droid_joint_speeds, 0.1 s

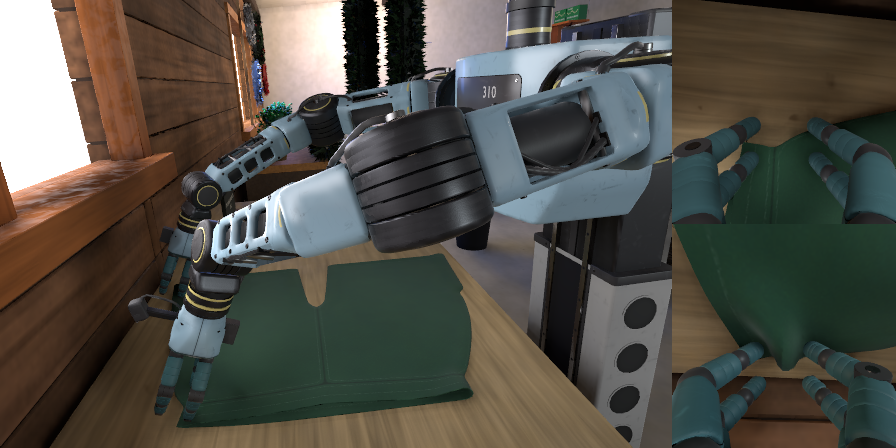R joints 86 27 -116 52 94 -44 -63, 684 -252 22, 41 1 -91, -5 100 0, 34, tips 18 -25 130, 19 25 130, -19 26 131, -19 -26 131. L joints 85 24 -110 79 -115 57 -20, 601 113 23, 41 2 -91, 5 -100 0, 41, tips 19 28 131, 19 -29 131, -19 -32 131, -19 32 131. Torso joints 682. Base. Camera 431 624 412, -12 -94 -31, -99 14 -6

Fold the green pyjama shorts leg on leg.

[-0.01, -0.03, 0.00, -0.02, -0.01, 0.00, 0.02, 0.69, 0.000, 0.019, -0.003, 0.000, -0.025, -0.003, 0.000, -0.027, -0.005, 0.000, 0.027, -0.005, -0.01, -0.02, 0.00, -0.02, 0.00, 0.00, 0.00, 0.70, 0.000, -0.013, 0.000, 0.000, 0.012, -0.002, 0.000, -0.021, 0.000, 0.000, -0.013, -0.001, 0.000, 0.000, 0.000, 0.00]
